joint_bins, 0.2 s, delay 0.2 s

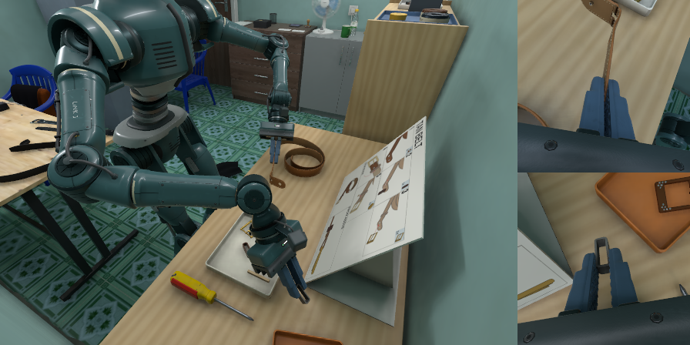R joints 51 47 -58 76 -141 63 49, 621 -394 76, 52 -22 -83, -34 -94 4, 13. L joints 67 38 -98 103 -103 25 -14, 437 -13 75, 18 -73 -65, -97 -24 0, 3. Torso joints 434. Base. Camera 650 -655 568, -30 72 -63, 92 38 -1

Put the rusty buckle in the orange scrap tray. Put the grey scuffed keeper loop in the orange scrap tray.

124 122 130 104 108 101 137 0 127 125 136 122 151 141 98 0 128 128 128 128
